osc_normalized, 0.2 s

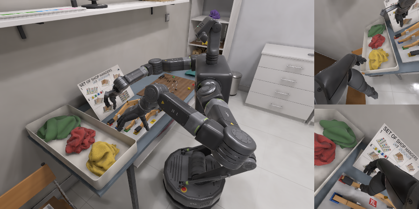R 620 66 150, 1 0 -100, 91 -40 1, 36, tips 15 21 125, 23 72 126, 6 72 125, -10 40 66, -22 39 59. L 357 386 291, -1 -1 -100, -100 0 1, 96, tips 15 12 123, 21 -106 124, 4 -106 125, -13 -107 122, -28 -104 102. Base. Camera 163 930 806, 14 -81 -57, -99 -17 0

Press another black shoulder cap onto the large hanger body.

[-0.013, -0.027, 0.010, 0.005, -0.002, 0.000, 0.24, 0.000, 0.000, 0.000, 0.000, 0.000, 0.000, 0.000, 0.000, 0.000, 0.000, 0.000, 0.000, 0.000, 0.000, 0.000, -0.013, -0.032, 0.016, 0.006, -0.002, 0.000, -1.00, 0.000, 0.000, 0.000, 0.000, 0.000, 0.000, 0.000, 0.000, 0.000, 0.000, 0.000, 0.000, 0.000, 0.000, 0.000, -0.113, -0.236, 0.005]
